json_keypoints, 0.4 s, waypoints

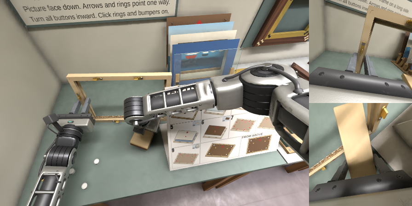R 402 62 38, 31 -7 -95, -26 -97 -1, 71. L 438 303 132, 99 11 1, 11 -99 0, 21. Base. Head 5 50. Camera 116 6 533, 64 6 -77, 9 -100 0
{"right": {"points": [365.0, 70.4, 151.9, 413.8, 106.3, 38.7, 390.4, 18.0, 37.4]}, "left": {"points": [318.5, 290.2, 130.9, 440.0, 282.9, 132.3, 435.5, 324.0, 132.2]}, "base": [0.0, 0.0, 0.000], "head": [0.087, 0.872]}

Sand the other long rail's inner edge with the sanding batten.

{"right": {"points": [363.3, 111.7, 151.2, 406.4, 147.4, 37.6, 394.6, 67.0, 36.9]}, "left": {"points": [318.7, 291.0, 129.3, 439.1, 294.5, 129.8, 436.8, 314.4, 129.7]}, "base": [-0.1, 0.0, 0.000]}
